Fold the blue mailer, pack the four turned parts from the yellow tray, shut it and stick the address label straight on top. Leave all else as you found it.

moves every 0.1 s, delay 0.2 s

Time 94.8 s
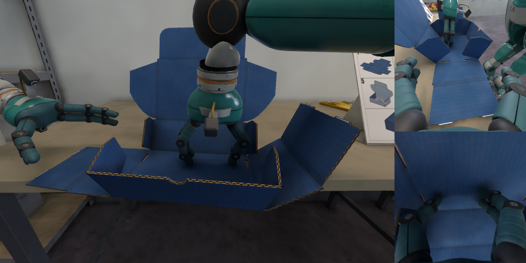C521 R505543321500598522401497512070t500456646i512543647m488543647e579487294 L443530322592529475472505404126t500590636i512411638m488412638e377500264 E500522

Li500498498
L505504503500501499500
L511508506500502499500
Ri500503501 L516510507499503498500e513505512
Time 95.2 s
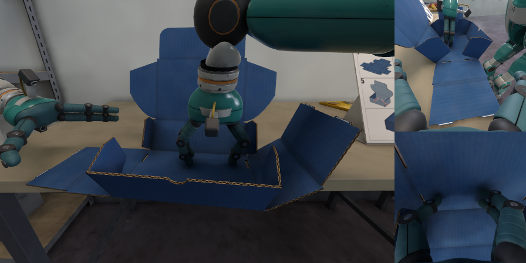C521 R505543321499598522401497511070t500456645i512543647m488543647e579487294 L443530322592529475472505404126t500602626i512398629m488397629e377500264 E500522

L517510507500503498500
L516510507500502498500
L516511507500502498500
Rt500503501 L515511507500503499500
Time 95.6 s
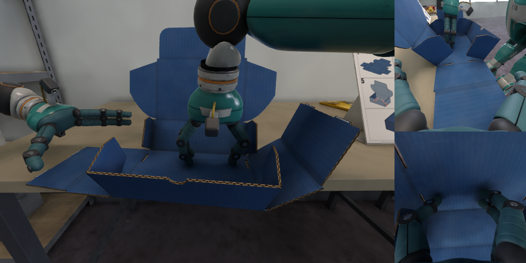C521 R505543321499598521401497511070t500456645i512543647m488543647e579487294 L450534325592527471469506405126t500602626i512398629m488397629e382503269 E500522

L514509507500503499500
L510506505
hold
Ri500503501
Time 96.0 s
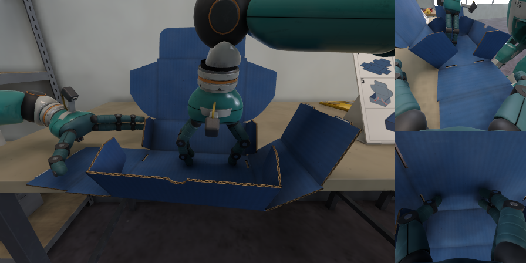C521 R505543321499598522401497511070t500456645i512543647m488543647e579487294 L457538327591524468465507407126t500602626i512398629m488397629e389506274 E500522

hold
hold
Ri500504501
hold
L500502502
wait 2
L510502499501500499500
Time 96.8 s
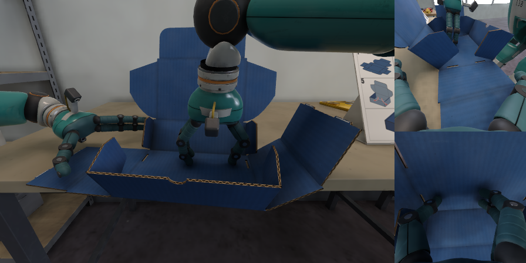C521 R505543321499598522401497511070t500456646i512543647m488543647e579487294 L457538327591525468465507406126t500602626i512398629m488397629e390507274 E500522

L520504498
L524505497502501499500
L523504497
L515504492503499499500
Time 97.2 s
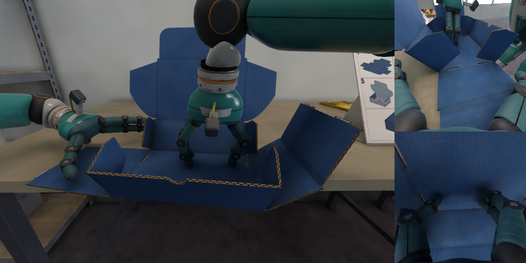C521 R505543321499598522401497511070t500456646i512543647m488543647e579487294 L461539326592524468465508407126t500602626i512398629m488397629e391508274 E500522

L507503487504497499500
L504503485504494499500e480503478
L506503486504492499500
Ri500504500 L508503489503491499500i500502501
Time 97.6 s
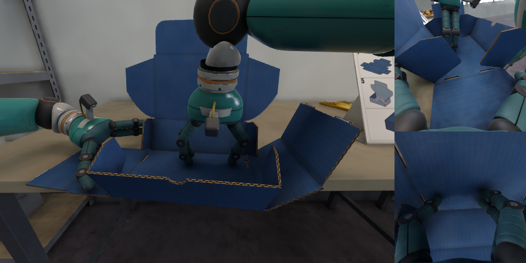C521 R505543321499598521401497511070t500456646i512543647m488543647e579487294 L468540322592524470467513407126t500602626i512397628m488397629e390511270 E500522

L509501493501490499500
L508499497497491500500
L508497499494493501500
L506494500492495501500
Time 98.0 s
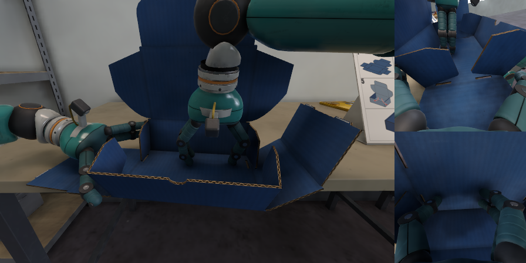C521 R505543321500598521401497511070t500456646i512543646m488543647e579487294 L471541318596524485480517403126t500602626i512398629m488397629e382513261 E500522

Ri500504501 L504494500491497501500
L503493501491498501500i500498499
L503492502492499501500i500498498
L502495502494500500500i500498499
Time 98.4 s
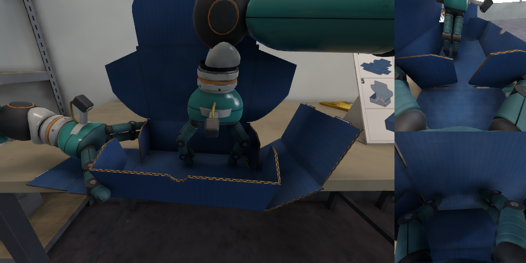C521 R505543321500598521401497512070t500456646i512543646m488543647e579487294 L473538317597524491489506401126t500602625i512400630m488397629e380511259 E500522

hold
hold
Li500502501
Rt500506500i500498501m500496500 Lm500505503
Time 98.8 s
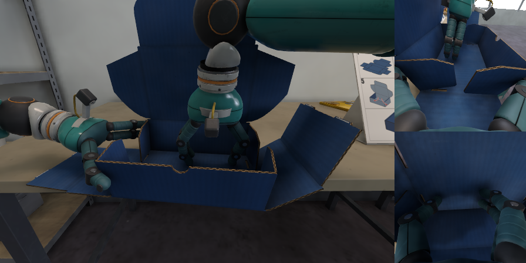C521 R505543321500598522401497511070t500456646i512543646m488543647e579487294 L473536317597524490490498401126t500602625i512396627m488397629e380510260 E500522

Ri500496500 Lm500506503
Rt500516498i500488499m500489499
Rt500526496i500481498m500483498 Lm500504502
Rt500528494i500478497m500483497 Lm500505503
Rt500521496 Lm500505503
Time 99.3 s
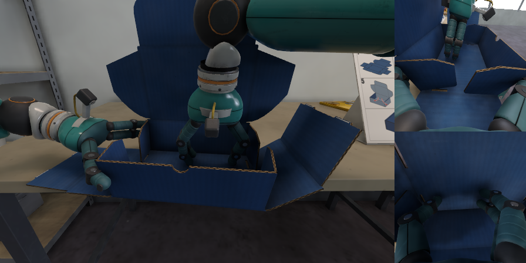C521 R505543321500598521401497512067t500456645i512543646m488538646e579487294 L473536317597524490490498401126t500602625i512399629m488403632e380510260 E500522

Rt500501500i500491500m500500501 Lm500505503
Rt500480505i500508504m500515503 Lm500504503
Rt500478504i500510504 Lt500496503i500503502m500502501
Rt500477504i500512504m500511501 Lt500489508i500509506m500508504
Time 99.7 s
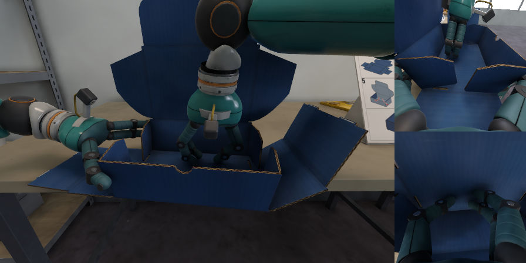C521 R504544321497598522401494511027t500482641i512530643m488523644e580488294 L474536317597524490490498401126t500602625i512399630m488408635e380510260 E500522

Rt500478503i500513503 Lt500482512i500514510m500515508
R500501501500500500500t500479503i500514503 Lt500483511i500513509m500516508
Rt500480503i500514503 L501501501t500485509i500513507m500517508
Rt500485501i500507501 Lt500484508i500514505m500520508
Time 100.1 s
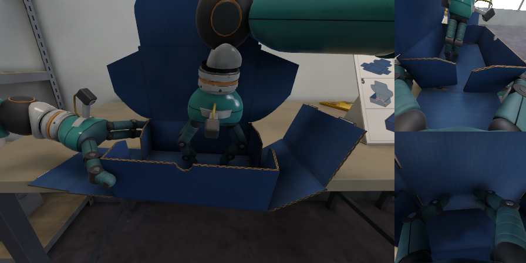C521 R504543321497598522401495511049t500468643i512532646m488537647e580487294 L473536318597524490490498401126t500594631i512406635m488413637e380510260 E500522

Rt500491501i500497499 Lt500485508m500519508
Rt500495500i500494498 Lm500520508
Rt500499500i500494498 Li500505502
Rt500502500i500497499 Lm500521508
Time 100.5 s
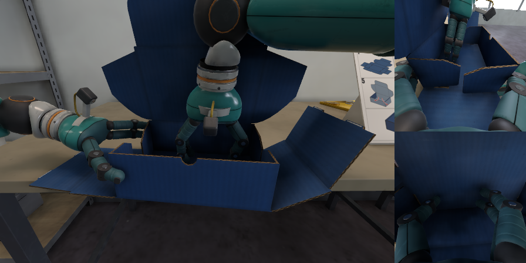C521 R504543321498598522401495511072t500452646i512544648m488538647e579487294 L474536318597524490490498401126t500587636i512418640m488419641e380510260 E500522

Rt500504500 Lt500486507
Rt500506500
R501505499t500508500
R503510497499501501500t500509500 L501502499i500504502m500522508
R504514496t500510500 L501502498
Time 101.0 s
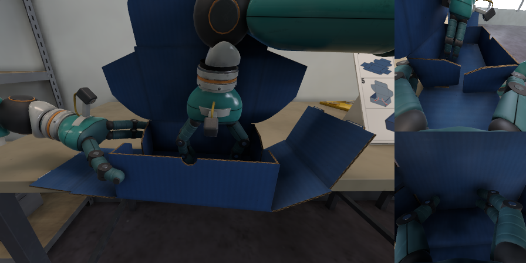C521 R504543321498598522401496511069t500452646i512539646m488538647e579487294 L473536318597524490490498401126t500587637i512419640m488419642e380510260 E500522

R503514496498500501500t500510501
Rt500511501 L500502499t500487506m500524508
Rt500511501i500496501
L499502499
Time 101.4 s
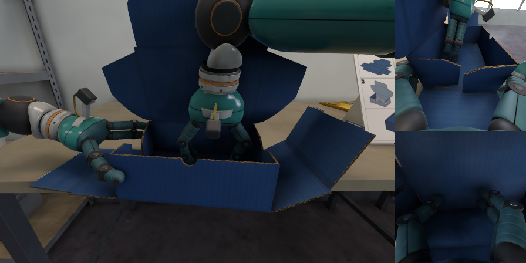C521 R505543321499597522401497511066t500456645i512541646m488538647e580487294 L473536317597524490490498401126t500587637i512418640m488419642e380510260 E500522

Rt500511500i500494501
Rt500512500i500493501 Lt500488506i500504502m500526509
Ri500492501
Rt500513500i500491501 L499502499
hold
R499510496t500514499i500490500
R500495493497500502500t500514499i500489500 Lt500489505m500527508
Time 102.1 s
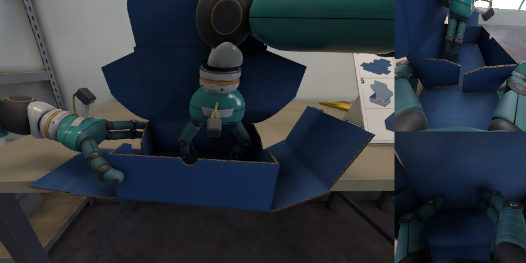C521 R506543321499598522401497512065t500458646i512542647m488538647e580487294 L473536317597524490490498401126t500587637i512418640m488419642e379510260 E500522

R502476490496500502500t500512499i500489500
R504451490497501502500t500499500i500497500
R508440488496500502500t500492501i500504500
R519440490495497506500t500491501i500506500 L499502498500498500500i500502501m500525508
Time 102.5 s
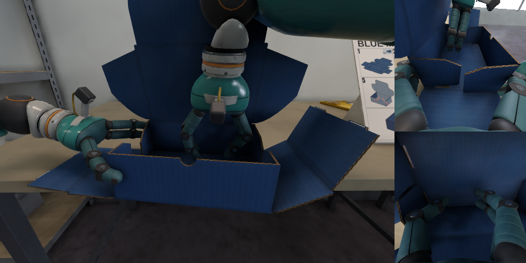C522 R506536318498598518401496512047t500471645i512532647m488538647e581485294 L473536317597524490490499401126t500588636i512419641m488421642e379510259 E500522

R532446493494495510500t500494500 L500502498500496500500
R545454497493494515500 L500502498500496500500
R554462499492492519500 L500502497499496500500
R561472499493492522500t500499500 L500502497500495500500
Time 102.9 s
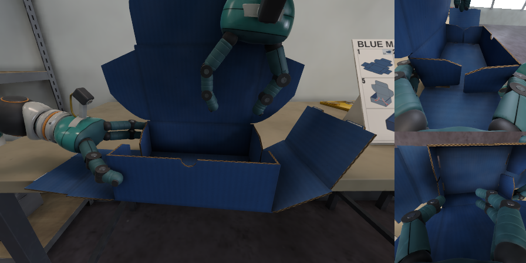C522 R516511314486598511401485508058t500462646i512537647m488538647e592474291 L473536317597524493493499400126t500589635i512420641m488421643e378510258 E500522

R561484498495494524500e563494436 L500502498500495500500i500501500m500526508
R557499497497496525500e554494432 L500502498500496500500
R552510497498498525500e541497435 L500502498500496500500
R544521497499500524500
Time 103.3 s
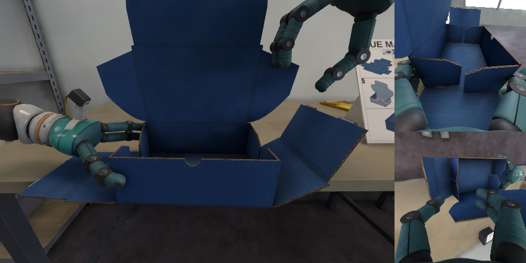C522 R541500312452588501412452501060t500461646i512537647m488538647e620471268 L473536316597524499500499400126t500589635i512420641m488422643e376510254 E500522

R537527497500501523500
R530537496500502522500 L500502500
R518550495500505521500 L500503500
R506559495500506519500e501545478 Lt500488507i500499500m500527508
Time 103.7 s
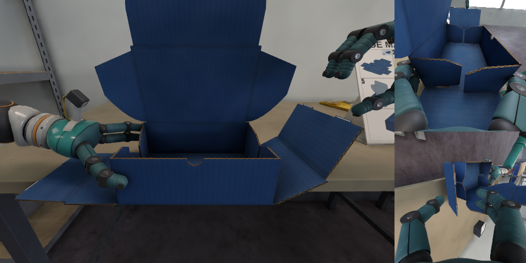C521 R558509311424565501435424501060t500461646i512537647m488538647e633472244 L473536316597524502502499400126t500589635i512420641m488422643e375510253 E500522

R500551496501506515500 L500504500
R498535497501504510500 L500505500t500489506i500509504m500523507
R499517498500502504500
Lt500484509i500512505m500526508
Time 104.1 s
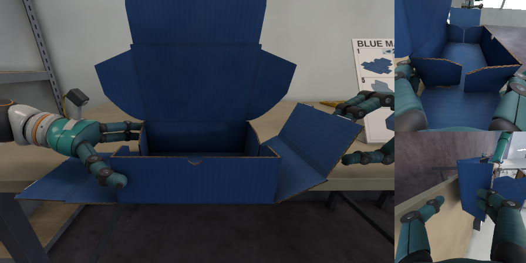C522 R561530309410544509456410504060t500461646i512537647m488538647e634488234 L473536316597524502503499400126t500590635i512419641m488422643e375510253 E500522

R500501500 Lt500478512i500515507m500532510
hold
Lt500479511m500529508
hold
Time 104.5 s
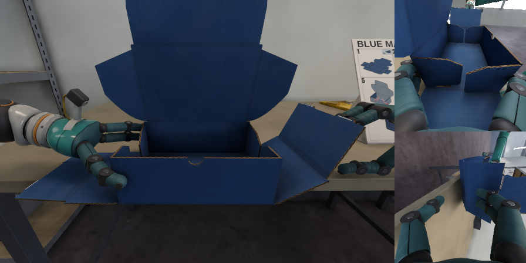C521 R561533309410542509458409505060t500461646i512537647m488538647e633493233 L473536316597524502503499400126t500592634i512424643m488423644e375510253 E500522

R500500500 Lt500479511i500515506m500528508
R500500499
hold
R500500500 Lt500479511i500517506m500527508
hold
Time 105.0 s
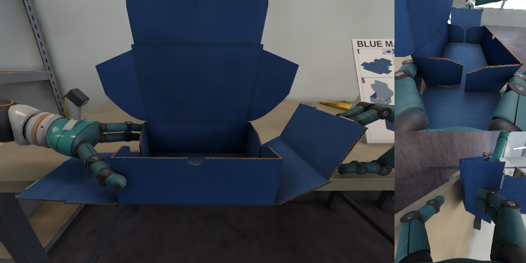C521 R561533309410542509458409505060t500461646i512537647m488538647e633492232 L473536316597524502503499400126t500593634i512423644m488423645e375510253 E500522

Lt500481510i500516505m500523507
Lt500492505i500507503m500510504
Lt500501500i500499500m500499500
Lt500501499i500498500m500498499
Lt500502498i500497499m500498498
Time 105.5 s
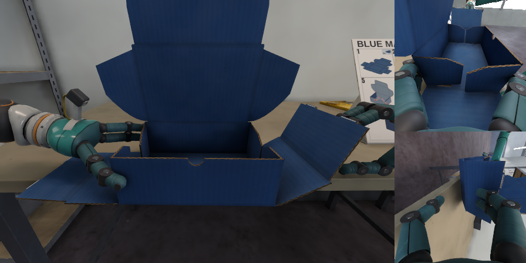C521 R561533309410542509458409505060t500461646i512537647m488538647e633492232 L473536316597524502503499400126t500593634i512424644m488423645e375510253 E500522

Lt500503497i500497499m500497498
Lt500507493i500489492m500487490
Lt500506494i500484488
Lt500505495i500486488m500491493
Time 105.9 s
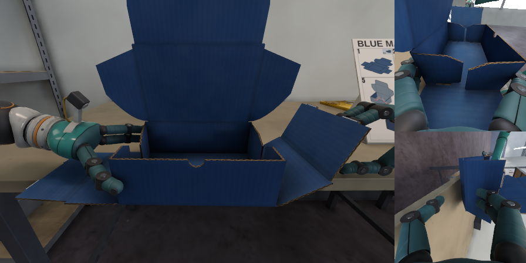C522 R561533309410542509458409505060t500461646i512537647m488538647e633492232 L473537316597524502503499400126t500597631i512419643m488420643e375510253 E500522

Li500496496
Lt500493505i500511507m500508505
Lt500485510i500516509m500516509
R499500500 Lt500478514i500523511m500522510
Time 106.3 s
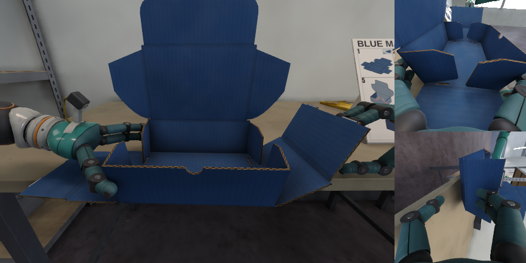C522 R561533309410542509458409505060t500461646i512537647m488538647e633492232 L473537316597524502503499400126t500602626i512408635m488408635e375510253 E500522

R490497497 Li500518508
R476493493500500498500 Li500510505m500512505
R468491495500498497500e500492509 Lt500485509i500513507m500516508
R465489500500496497500 Lt500490507i500509506m500513507
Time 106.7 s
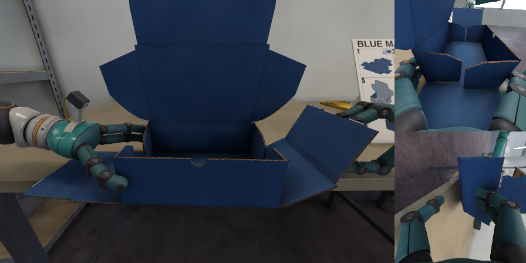C522 R559532308410542509458409505060t500461646i512537647m488538647e633492232 L473537316597524502503499400126t500589635i512422642m488422642e375510253 E500522

R465491504500495498500 Lt500493505i500507504m500511506
R461495504500495498500i500505501 Lt500495503i500506503m500510504
R457498503i500509501m500508502 Lt500494504i500510504m500507503
R452500500499498498500i500515503m500513504 Lt500491506i500509504
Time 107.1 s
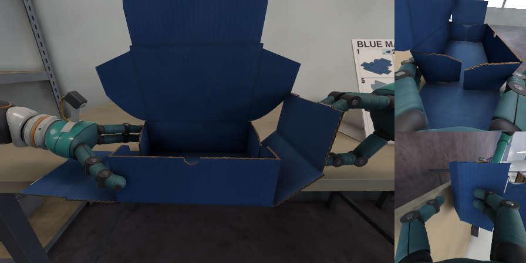C521 R546528308411546506454411503053t500461646i512531645m488531645e632491238 L471537316597525503504499400126t500590635i512419643m488420643e375510252 E500522

R453501497499498492500i500519505m500518505e487497531 Lt500488510m500505503
R502501500500500500500i500526507m500522506e501499498 L500500500500500500500t500484513
Ri500532507m500527506 L505500501
Ri500520501m500513501 Lt500488508
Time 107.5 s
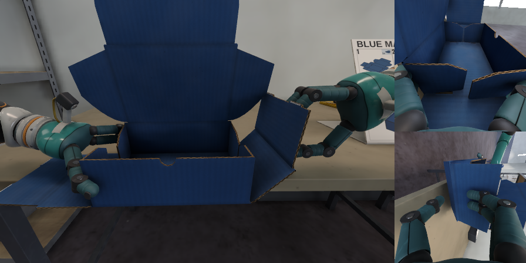C521 R535526311413548504452413501042t500461646i512519641m488520641e628492247 L467538316597525500500499400126t500603625i512415641m488418642e374509252 E500522

Rm500499500 Lt500489508
Ri500506500m500494499
Ri500502500m500493499
Ri500498500 L501500500t500489508
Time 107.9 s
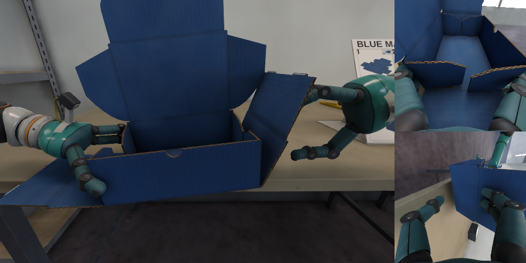C522 R538526310411545504455411502069t500461646i512549647m488545647e629494244 L468538316597525500500499400126t500598630i512417641m488419643e375509253 E500522

Ri500496500 Li500510505
Ri500496500
Ri500496500 Li500509505m500506503
Ri500496500
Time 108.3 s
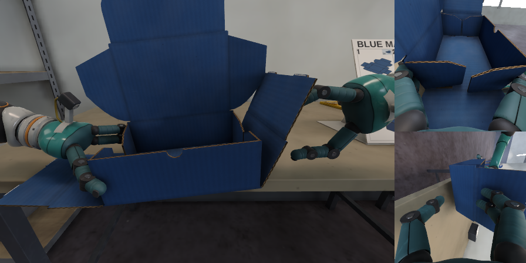C522 R538527310411546504454411502064t500461646i512546647m488538646e629494244 L468538316597525500500499400126t500599630i512417642m488419643e375509252 E500522

Ri500497500 Lt500490508
Ri500498500
hold
hold
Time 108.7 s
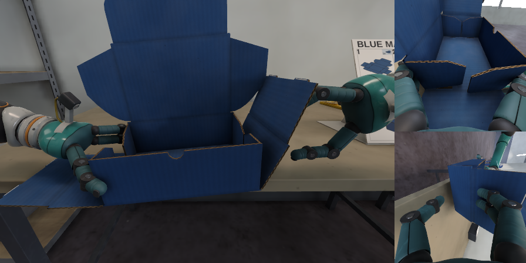C522 R538527310411546504454411502061t500461646i512539647m488538646e629493244 L468538316597525500500499400126t500599630i512416641m488419643e375509252 E500522

Ri500501500
hold
R500500500i500502500 Lt500492506i500508504m500505502
R508503501 Lt500497503i500503502m500502501
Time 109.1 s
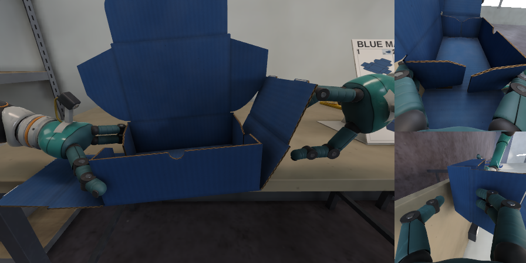C522 R538526310411546504454411502060t500461646i512537647m488538646e629493244 L468537316597525500500499400126t500599630i512416641m488419643e375509252 E500522

R517507502500500501500i500503500 Lt500501500i500499500m500499500
R522508503 L502500499500498500500t500502498i500498499m500498499
R522508503500501501500 L503499499500497500500t500502497i500498498m500497498
R522507502500501501500i500501500 L503498499500496499500t500503496i500497497m500496497
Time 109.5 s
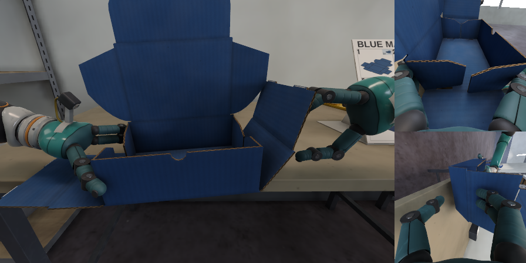C522 R542528311411545504455411502060t500461646i512537647m488538646e630494242 L468537316597525500501499400126t500600629i512414641m488418643e375509252 E500522

R522507502500501501500i500499500 L503498499500497499500t500505494i500486489m500482487
R520506502i500499500 L503498499500497500500t500503496i500485488m500485489
R516504501 L504498499500497500500t500501498i500488490m500491493
R509503500 Lt500497501i500501500m500499499
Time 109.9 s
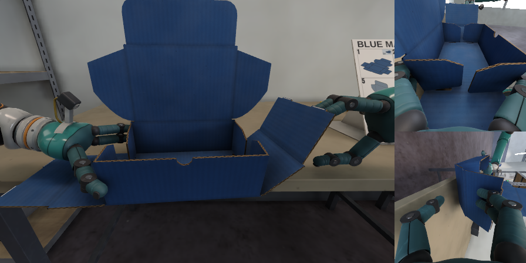C522 R552531312410544505456410502061t500461646i512539647m488538646e630495239 L470537316597524505505499400126t500604625i512409636m488410638e374509251 E500522

R503501500500500501500 Lt500496503i500504503m500502502
Lt500496503i500505503m500503502
Lt500495504m500504503
Lt500495504i500506504m500504503
